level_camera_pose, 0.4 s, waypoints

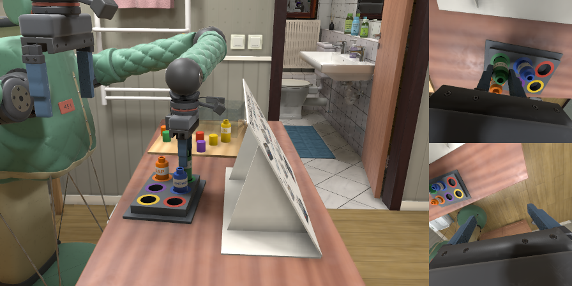R -220 135 574, 0 100 0, -19 0 -98, 110. L -70 368 914, 0 100 0, -19 0 -98, 32. Camera 453, 0 34 94, 100 -1 0
R445534393500600500481500402110 L483592478500600500481500402032

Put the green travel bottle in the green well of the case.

L483597478500600500481500402029
